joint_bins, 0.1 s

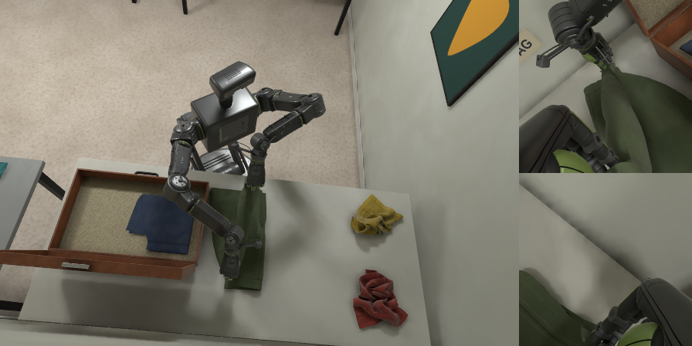R joints 111 32 -123 65 -101 64 -107, 664 -322 96, 0 -1 -100, 81 -58 0, 0, tips 13 38 125, 22 50 126, 5 51 125, -13 47 122, -28 49 109. L joints 129 15 -98 106 97 -61 60, 393 -85 226, -1 0 -100, -81 59 1, 0, tips 14 -36 125, 22 -52 126, 3 -51 126, -12 -47 122, -28 -49 109. Torso joints 290. Base. Camera 832 -460 1516, -33 31 -90, 52 85 10

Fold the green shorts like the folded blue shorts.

128 129 128 129 128 128 128 1 128 128 128 128 128 128 128 128 128 128 128 128 128 128 128 128 127 128 127 128 128 129 0 128 128 128 128 128 128 128 128 128 128 128 128 128 128 128 128 128 128 128
